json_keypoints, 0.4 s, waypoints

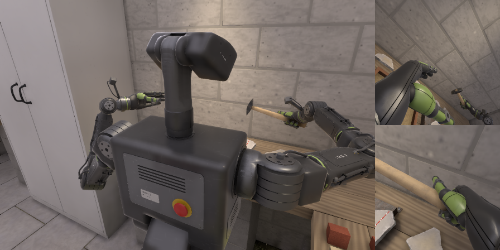R 674 -192 149, 9 45 -89, 99 6 14, 0, tips 65 97 77, 22 34 65, 6 35 57, -11 33 52, -28 42 69. L 404 316 323, 35 -94 0, -93 -35 6, 96, tips 15 12 123, 21 -106 124, 4 -106 125, -13 -107 122, -28 -104 102. Base. Camera -377 -230 603, 81 42 -41, 45 -89 -2
{"right": {"points": [662.7, -246.7, 255.7, 664.0, -193.1, 147.9, 683.8, -191.9, 150.6], "thumb": [64.6, 96.9, 77.4], "index": [21.5, 33.7, 65.0], "middle": [5.7, 34.6, 56.6], "ring": [-11.3, 33.0, 52.0], "little": [-28.2, 41.9, 68.8]}, "left": {"points": [361.9, 427.8, 323.1, 350.2, 295.1, 326.0, 458.5, 336.0, 319.3], "thumb": [15.0, 12.0, 123.1], "index": [21.1, -105.6, 124.2], "middle": [4.0, -106.2, 125.3], "ring": [-12.6, -106.9, 121.5], "little": [-28.1, -104.4, 102.2]}, "base": [0.0, 0.0, 0.000]}

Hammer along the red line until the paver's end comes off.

{"right": {"points": [657.6, -250.9, 292.5, 660.3, -179.6, 195.6, 680.1, -179.2, 198.5], "thumb": [64.9, 95.8, 79.3], "index": [21.8, 34.6, 61.5], "middle": [5.6, 37.1, 55.8], "ring": [-11.5, 33.8, 48.6], "little": [-28.3, 42.2, 67.2]}, "left": {"points": [361.7, 428.3, 323.0, 350.0, 295.5, 325.8, 458.3, 336.5, 319.2]}, "base": [0.8, -0.6, 0.000]}
